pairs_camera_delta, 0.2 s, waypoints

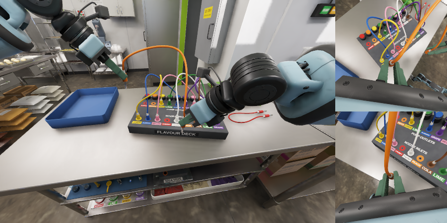R 56 31 362, -47 42 78, 71 -35 62, 14. L -152 -123 369, 46 48 75, 55 51 -66, 14. Base. Head 0 37. Camera 1282, 0 -80 -60

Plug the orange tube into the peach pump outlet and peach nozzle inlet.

R: position x=+12 y=-12 z=+8 rotation rx=+0.5 ry=+4.2 rz=+1.9 grip=-14 | L: position x=-10 y=+0 z=+54 rotation rx=+0.6 ry=+0.1 rz=-1.2 grip=-14 | base forward=+0 left=+0 turn_left=+0.0 | head pan=-0.2 tilt=+0.0
